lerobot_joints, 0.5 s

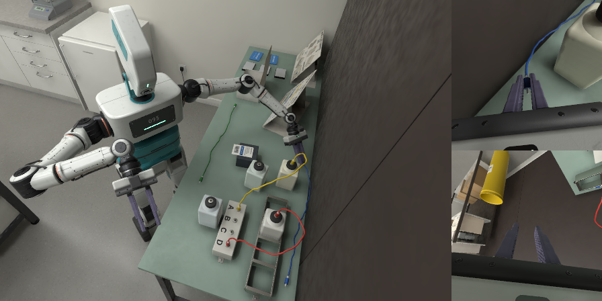R joints 109 50 -84 123 -125 92 79, 557 -224 408, 83 -14 -54, 17 98 0, 36. L joints 55 80 -83 57 -34 32 -66, 526 656 58, 70 -9 -71, -13 -99 -1, 15. Torso joints 388. Base. Camera 977 -292 1217, -50 42 -76, 60 80 5
{"right_j1.pos": 109.1, "right_j2.pos": 50.1, "right_j3.pos": -83.5, "right_j4.pos": 123.0, "right_j5.pos": -125.1, "right_j6.pos": 92.0, "right_j7.pos": 78.9, "right_grip.pos": 28, "left_j1.pos": 55.1, "left_j2.pos": 80.1, "left_j3.pos": -83.4, "left_j4.pos": 57.3, "left_j5.pos": -33.7, "left_j6.pos": 32.3, "left_j7.pos": -65.9, "left_grip.pos": 11, "t1.pos": 388.2, "forward.pos": 0.0, "left.pos": 0.0, "turn_left.pos": 0.0}

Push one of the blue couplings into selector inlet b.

{"right_j1.pos": 109.2, "right_j2.pos": 50.1, "right_j3.pos": -83.5, "right_j4.pos": 123.0, "right_j5.pos": -124.9, "right_j6.pos": 92.1, "right_j7.pos": 78.9, "right_grip.pos": 28, "left_j1.pos": 63.3, "left_j2.pos": 93.8, "left_j3.pos": -76.8, "left_j4.pos": 69.6, "left_j5.pos": -56.3, "left_j6.pos": 43.2, "left_j7.pos": -42.3, "left_grip.pos": 0, "t1.pos": 388.2, "forward.pos": -0.2, "left.pos": 0.0, "turn_left.pos": 0.0}
